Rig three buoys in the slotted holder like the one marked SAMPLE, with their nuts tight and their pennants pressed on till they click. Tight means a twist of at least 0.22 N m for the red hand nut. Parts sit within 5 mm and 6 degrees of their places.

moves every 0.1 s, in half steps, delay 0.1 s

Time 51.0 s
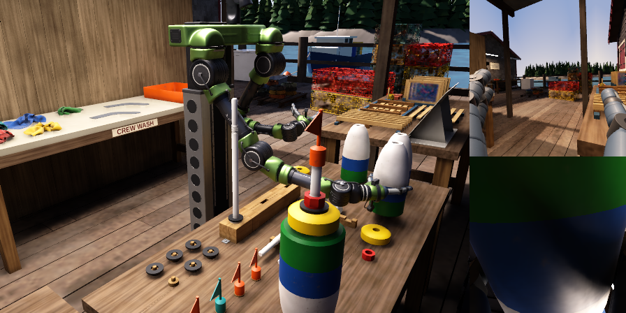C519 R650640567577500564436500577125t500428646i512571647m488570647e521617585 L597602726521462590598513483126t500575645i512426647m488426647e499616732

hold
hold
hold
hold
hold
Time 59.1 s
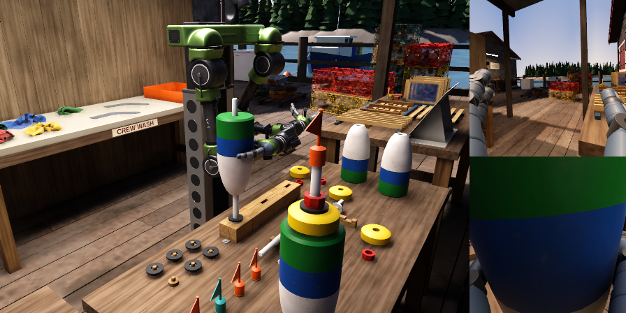C519 R501601541403498475475500597125t500428646i512570647m488570647e478633609 L595601726521462590598512483126t500575645i512426647m488426647e498616732

R499594502
R499576502
R499556502t500520505i500486504m500483505
R499532502500498500500t500507502i500495502m500494502
Rt500499500i500501500m500501500
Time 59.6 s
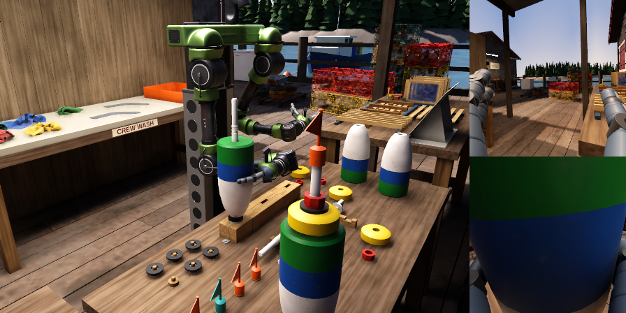C519 R500619541403499475475500597126t500427645i512570647m488570647e474633611 L595601726521462590598512483126t500575645i512426647m488426647e498616732

R499502502500498500500t500499500i500503500m500502500
Rt500498500i500503499m500503499
Rt500498500i500503499m500504499
Rt500497498i500505497m500506497
Rt500497498i500506497m500507497
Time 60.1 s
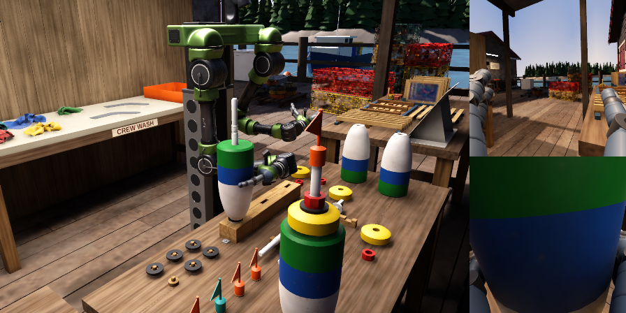C519 R500620541404498474474500597126t500421644i512575645m488575646e474633611 L595601726521462590598512483126t500575645i512426647m488426647e498616732

Ri500504498m500504498
hold
R516500506t500501500
R546500514t500501500
R577500521
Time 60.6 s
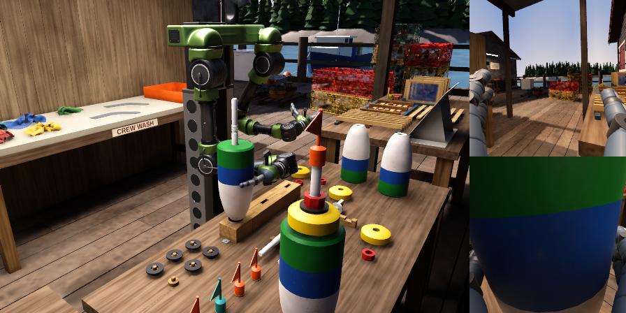C519 R503620542404498474474500596126t500420642i512579644m488579644e476633610 L595601726521462590598512483126t500575645i512426647m488426647e498616732

R591500526
R597502526500498500500
R592504522498494499500
R586510514497478497500t500505503i500492503m500491503
R578518501494458495500t500508503i500489503m500488503
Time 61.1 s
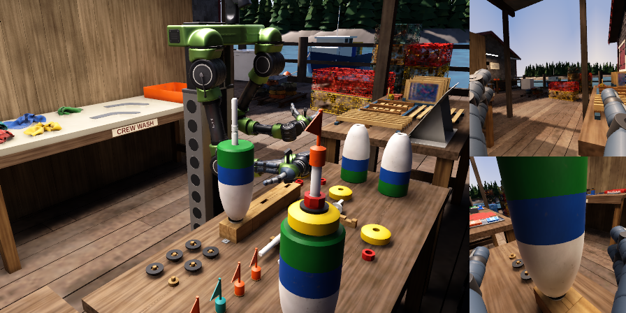C519 R525621546405498469469501595126t500421643i512578644m488578644e490632606 L595602726521462590598512483126t500575645i512426647m488426647e498616732

R573526492491438495500t500508503
R573532486491428495500t500508501i500493501m500494501
R574536485491424495500t500505502i500497501m500497501
R577536484492422493500t500513503i500490502m500490502
R578536486492422493500t500504501i500497501m500497501
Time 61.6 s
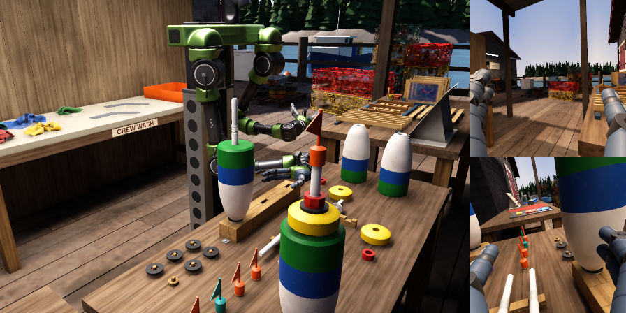C519 R543628543434498425425509566116t500433647i512566647m488566647e482633610 L595601726521462590598512483126t500575645i512426647m488426647e498616732

R580536484492420493500t500513502i500490502m500491502
R580536484495420493500t500495498i500504499m500505499
R581534486497420495500
R581534488500420497500m500506498
R583534490501420498500
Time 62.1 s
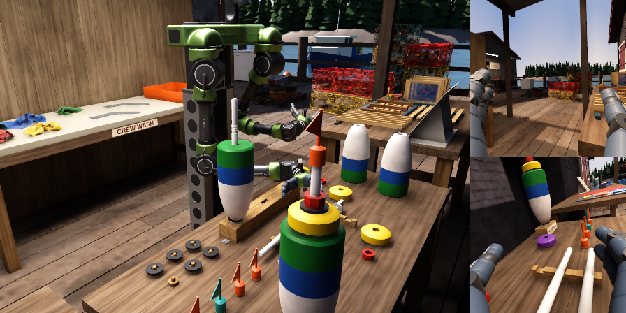C519 R563636539489497401402515511115t500433646i512565647m488566647e468633612 L595601726520462590598512483126t500575645i512426647m488426647e498616732

R586536492507420504500
R590540493512422510500
R593542496518424519500
R593548496523428525500
R595546497525430529500
